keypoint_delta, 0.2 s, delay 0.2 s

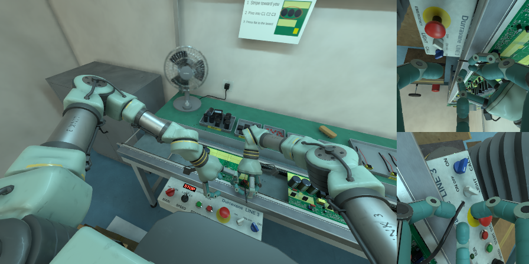R 206 580 257, -10 69 -72, -91 -36 -21, 22, tips 0 -19 133, 17 10 133, -16 9 132. L 108 511 268, 59 80 -13, -21 30 93, 55, tips 0 35 136, 31 -18 137, -31 -18 137. Base. Head 22 42. Camera 685, 2 68 73, 100 -3 0

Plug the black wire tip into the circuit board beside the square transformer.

R501516498502502502494499500t500500500i500500500m500500500 L500500499499502505500499497t500500500i500500500m500500500 B500500500 E500500
